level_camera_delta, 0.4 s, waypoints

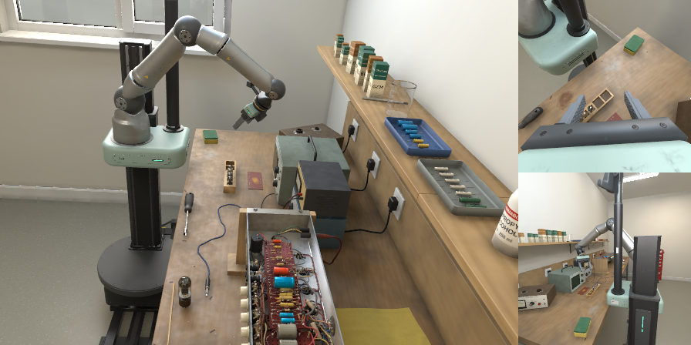R -11 674 1594, -50 79 37, 58 -1 81, 72. Base. Camera 906, 4 49 87, 100 -8 0

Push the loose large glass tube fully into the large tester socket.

R454499404499439501500
